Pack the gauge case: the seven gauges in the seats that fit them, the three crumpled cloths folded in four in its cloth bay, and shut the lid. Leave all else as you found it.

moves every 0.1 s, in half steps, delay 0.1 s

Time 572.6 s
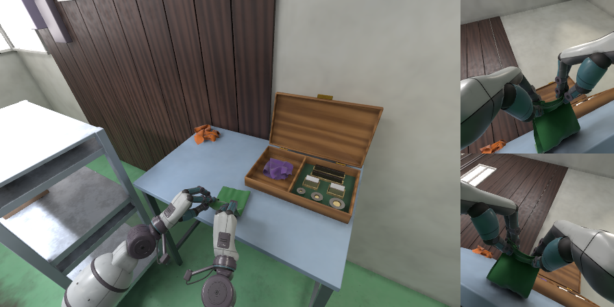C538 R491654365515542590513409540000t521550654i531565656m506562654e522673199 L474654375573542553470590470000t521455654i531438655m504444653e348694267

R519462532489500506500 L521462531489500508500e584506510
R521462531489500508500 L521462531489500508500e570502525
R521464531489500508500 L521462533489500506500e556500539
R521462533489500506500 L519460534491500505500e544498552
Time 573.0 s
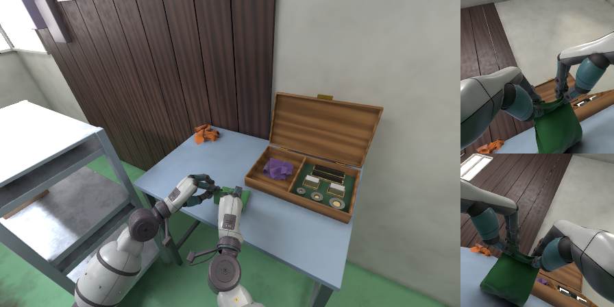C538 R495646371512549586518414547000t521550654i531565656m506562654e531666209 L478646382571550549465586463000t521455654i531438655m504444653e363695272

R521462533489500506500 L519464534491498505500e533496560
R521462533491500505500 L521464533493498505500e524492567
R521462533493500505500 L521462533493500505500e518488574
R519464534494500503500 L521462533495500505500e513486577
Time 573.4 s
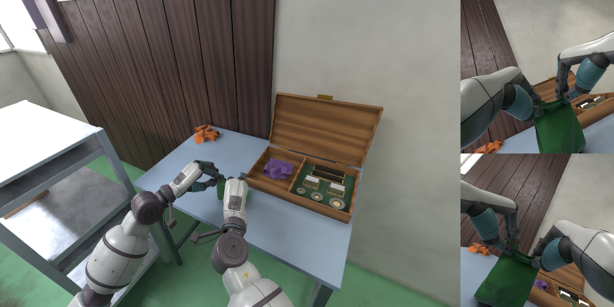C538 R499639378510555583521417552000t521550654i531565656m505562654e539658219 L483639389569555547463583458000t521455654i531438655m504444653e368693286

R519464534494500503500 L519464534495500505500e507484580
R521464533494500503500 L519464534494500503500e503480580
R521462533494500503500 L519464534494500503500e499476583
R521464533493500505500 L521464533494500503500e497472583
